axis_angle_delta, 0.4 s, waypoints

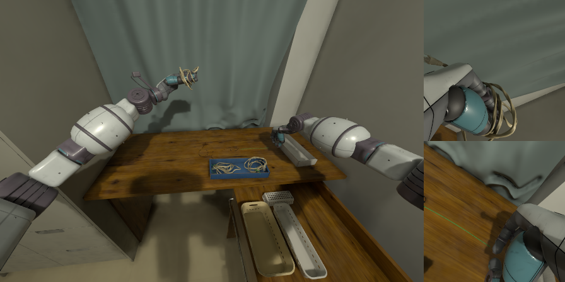R 916 -413 196, 0 0 -100, 100 10 0, 3, tips 24 39 133, 27 70 135, 8 54 93. L 861 86 618, 0 -97 24, -100 0 0, 0, tips 22 -53 153, 31 -65 156, 6 -57 153. Base. Head 0 36. Camera 173 0 751, 81 0 -58, 0 -100 0

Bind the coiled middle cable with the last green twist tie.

right position: 0.2 -0.8 -2.5; rotation: -0.45 -0.79 -0.41 0.2; gripper: 0.1; thumb: 0.0 0.7 0.0; index: 0.1 -0.5 0.0; middle: 0.0 0.0 0.0
left position: 0.0 0.0 0.0; rotation: 0.04 -0.07 -1.00 0.4; gripper: 0.0; thumb: 0.1 -1.3 -0.5; index: -0.2 1.4 -0.5; middle: -0.1 0.0 -0.1
base: -0.1 0.0 0.0
head: 0.0 -0.7
